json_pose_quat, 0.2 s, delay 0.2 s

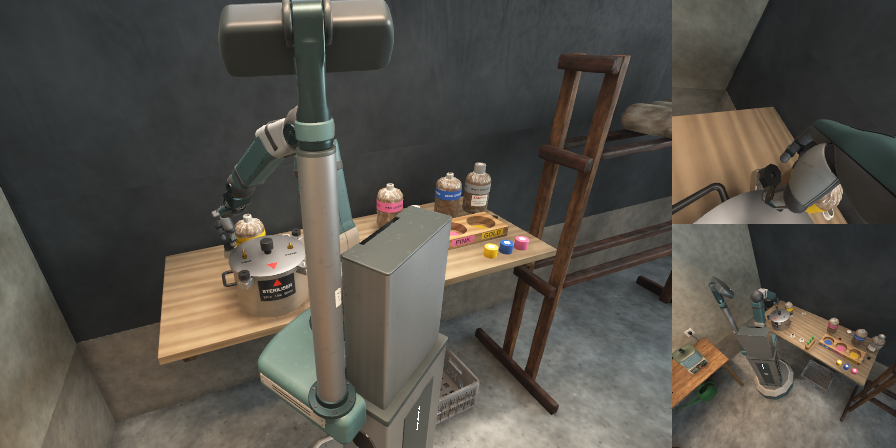R 531 -45 191, 0 0 -100, 99 -13 0, 25, tips 15 19 124, 15 75 125, 6 44 74. Base. Camera -381 527 762, 57 -68 -46, -78 -62 -4
{"arm": {"position": [0.531, -0.045, 0.191], "rotation": [0.001, -0.752, -0.660, 0.000], "gripper": 0.025, "thumb": [0.015, 0.019, 0.124], "index": [0.015, 0.075, 0.125], "middle": [0.006, 0.044, 0.074]}, "base": [0.000, 0.000, 0.000]}

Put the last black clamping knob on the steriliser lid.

{"arm": {"position": [0.510, -0.043, 0.250], "gripper": 0.026}}
